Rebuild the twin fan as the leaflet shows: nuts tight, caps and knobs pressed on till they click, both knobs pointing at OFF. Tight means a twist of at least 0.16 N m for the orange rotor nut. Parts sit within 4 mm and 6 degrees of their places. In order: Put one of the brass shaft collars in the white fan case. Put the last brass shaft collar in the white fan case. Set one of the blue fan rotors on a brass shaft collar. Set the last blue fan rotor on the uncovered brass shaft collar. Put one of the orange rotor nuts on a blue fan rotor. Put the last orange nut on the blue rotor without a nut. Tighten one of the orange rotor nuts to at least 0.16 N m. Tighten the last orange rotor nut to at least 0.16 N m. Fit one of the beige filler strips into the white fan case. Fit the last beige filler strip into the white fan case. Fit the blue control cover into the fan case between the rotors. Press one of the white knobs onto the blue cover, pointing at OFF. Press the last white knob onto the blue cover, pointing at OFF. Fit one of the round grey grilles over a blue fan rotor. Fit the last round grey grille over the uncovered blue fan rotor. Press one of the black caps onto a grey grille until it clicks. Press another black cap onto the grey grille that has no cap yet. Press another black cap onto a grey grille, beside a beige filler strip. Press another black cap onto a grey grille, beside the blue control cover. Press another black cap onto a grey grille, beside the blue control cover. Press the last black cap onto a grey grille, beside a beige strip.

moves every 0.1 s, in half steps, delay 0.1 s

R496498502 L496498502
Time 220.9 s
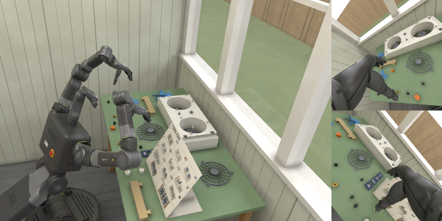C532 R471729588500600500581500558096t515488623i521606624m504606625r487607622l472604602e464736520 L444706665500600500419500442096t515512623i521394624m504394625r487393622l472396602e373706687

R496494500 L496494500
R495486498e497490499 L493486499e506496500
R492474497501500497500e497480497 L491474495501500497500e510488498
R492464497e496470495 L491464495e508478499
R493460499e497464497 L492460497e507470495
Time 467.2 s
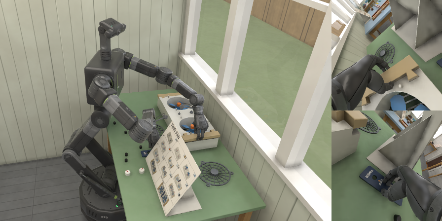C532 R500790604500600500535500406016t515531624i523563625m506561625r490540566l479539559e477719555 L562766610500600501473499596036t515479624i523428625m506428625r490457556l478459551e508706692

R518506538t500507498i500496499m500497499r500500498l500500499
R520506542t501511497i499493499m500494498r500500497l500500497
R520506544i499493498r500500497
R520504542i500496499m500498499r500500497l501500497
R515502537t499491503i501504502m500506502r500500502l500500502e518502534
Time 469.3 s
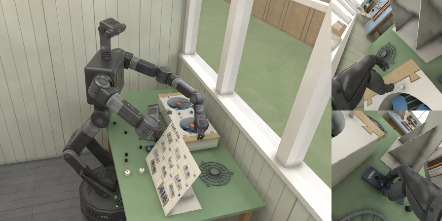C532 R507790617500600500535500406015t515532624i524562625m506562625r490540566l479539559e484722568 L563763609501600500473500596050t514486624i523421625m506421625r490458557l478459552e508705691

L502516484r500501505l501502504
L500522496r500500504l501502503
Ri502505502 L499520503r500500502l501501503
L498512501r500500502
Lt501499500r500500502
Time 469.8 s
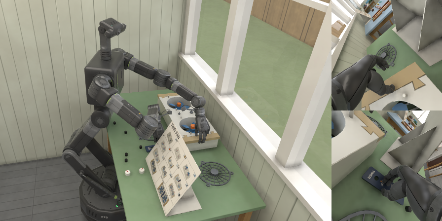C532 R507789617500600500535500406015t515532624i524562625m506561625r490540566l479539559e484722568 L564767605500600500473500596054t514488624i523419625m506419625r490460564l479462558e504706682

Ri501504501m501500500 Ll500499501
L499504503
hold
hold
R498494501
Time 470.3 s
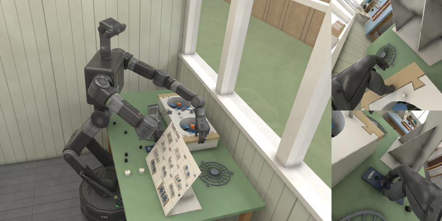C532 R507789617500600500535500406015t515532624i524562626m507561626r490540566l479539559e484722568 L564767605500600500473500596054t514488624i523419625m506419625r490460566l478461559e504706681

R498480501i500504500
R502452499500498500500i500502500m499500500 Lt501498501
R502424499500496500500i499497499e518448486
R503396497500494500500e533400486 L497494503
R503380492500492500500e536362487 L496484506
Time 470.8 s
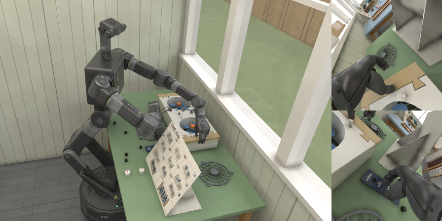C532 R507781616500600500536500407016t515532624i524564626m506561626r490540566l479539559e485717566 L564767605500600501473499596055t515489625i523419625m506419625r490460566l478461559e504706681

R505370491500490500500i500498500e527340491 L488468512t501498500
R502368490500490500500i500499500e511330495 L474458522t500500499
R504368488498488501500e492320497 L454456535t500501499
R506368484498484501500e468326490 L433460543e529478605
R511372474499476503500e446362469 L410474549e522476610
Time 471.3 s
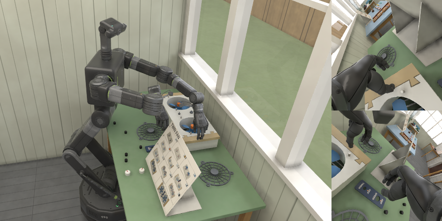C532 R509751614501600500544500410014t515532624i524561626m506561626r490540566l479539559e490679564 L560760608500600500473500596053t515487624i523419625m506419625r490460566l478461559e509704695

R515382463501466502500e428408441 L396482546
R520404450500456500500 L385490535
R529422440500446500500 L379492522
R531446435498440501500 L377492506
R533462430497436499500 L378492495
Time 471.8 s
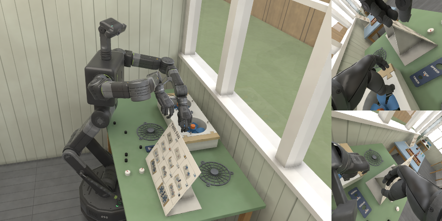C532 R513725604500600501569501428014t515532624i524561626m506561626r490540566l479539559e472657549 L534756618501600500473501596053t515488624i523419625m506419625r490460566l478461559e513699718

R531478429499436498500 L389494484e502494488
R531486429499436498500 L406494478
R533488430499436498500 L427494481
R534488431499436498500 L446496484
R534488431499436498500 L471498493
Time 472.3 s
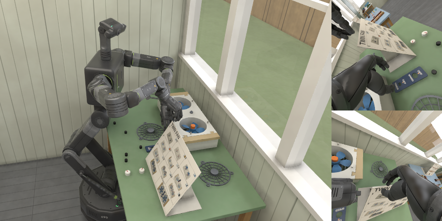C532 R522719586500600501597500475014t515532624i524561626m506561626r490540566l479539559e449667530 L509754614500600500473500596053t515488624i523419625m506419625r490460566l478461559e513698716

R532490432498436501500 L488498498
R529490436498440501500
R527490445499446498500
R521490457499458498500
R515492468499470498500
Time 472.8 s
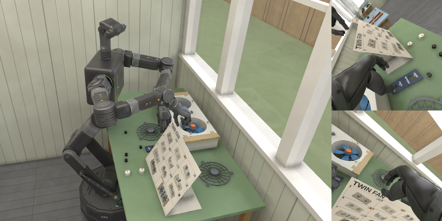C532 R530717569499600501597500526014t515532624i524561626m506561626r490540566l479539559e439674525 L506754613500600500473500596053t515488624i523419625m506419625r490460566l478461559e513699714

R505494487499484498500
hold
hold
hold
hold
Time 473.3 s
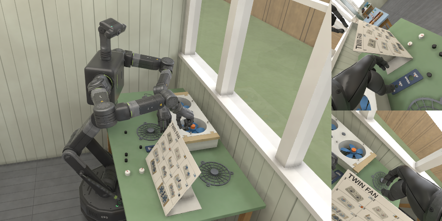C532 R532716565501600501592499539014t515532624i524561626m506561626r490540566l479539559e439675525 L506754613500600500473500596053t515488624i523419625m506419625r490460566l478461559e513699714

hold
R500498504
hold
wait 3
Lt500503501i500496501m500505498
Lt500510501i497488501m499518489
